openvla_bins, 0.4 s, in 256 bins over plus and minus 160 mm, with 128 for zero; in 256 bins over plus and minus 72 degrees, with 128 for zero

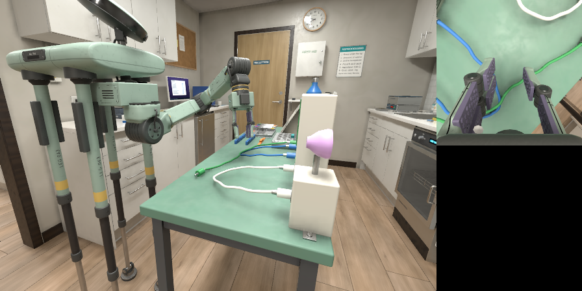R 93 -46 760, 7 100 1, -97 7 -22, 38. Base. Camera 1154, 0 -97 -26

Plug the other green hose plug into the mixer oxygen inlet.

55 148 85 128 169 138 80 128 128 128
